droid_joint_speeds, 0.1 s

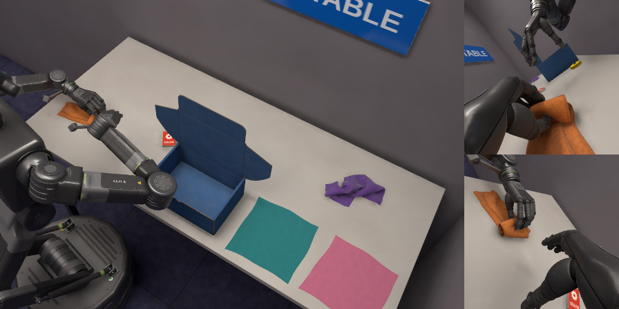R joints 68 38 -78 134 41 -68 48, 355 -4 923, 9 10 -99, 67 73 14, 96, tips 15 -12 123, 21 106 124, 4 107 125, -13 107 122, -28 104 102. L joints 19 53 -34 97 132 -53 -89, 395 159 836, 11 -63 -77, -14 75 -64, 13, tips 16 -35 123, 21 -62 125, 4 -63 125, -13 -61 122, -28 -63 109. Torso joints 284. Base. Camera -155 -1068 2297, 45 39 -81, 69 -72 4

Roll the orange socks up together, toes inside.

[0.00, 0.00, 0.00, 0.00, 0.00, 0.00, 0.00, 0.00, 0.000, 0.000, 0.000, 0.000, 0.000, 0.000, 0.000, 0.000, 0.000, 0.000, 0.000, 0.000, 0.000, 0.000, 0.000, 0.19, 0.15, -0.18, 0.16, -0.31, 0.12, 0.38, 0.70, 0.003, 0.018, 0.000, 0.000, -0.013, 0.000, 0.000, 0.000, 0.000, 0.000, 0.000, 0.000, 0.000, 0.000, 0.000, 0.001, 0.000, 0.000, 0.00]
